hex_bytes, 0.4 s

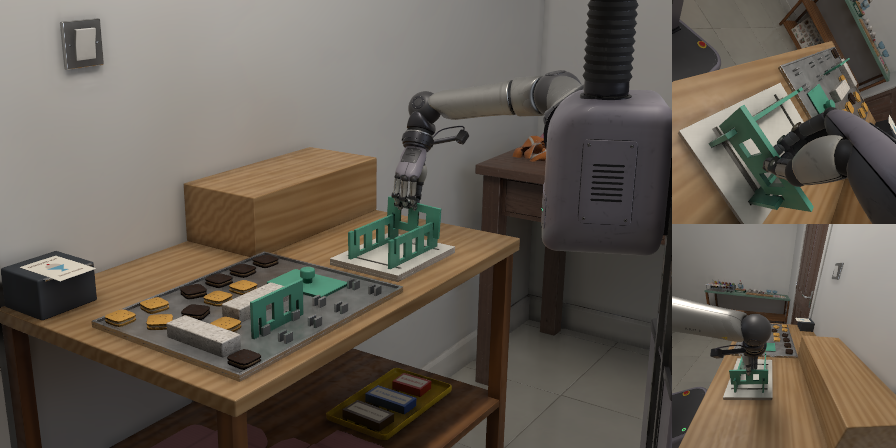R 155 521 1801, 4 99 11, -45 11 -89, 0, tips 14 33 105, 16 47 103, 3 45 102, -11 57 102. Base. Camera 1421, 0 30 95, 100 1 0

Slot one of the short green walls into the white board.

7F7810845800800800FFF800800800800800800800800800800800800800800800
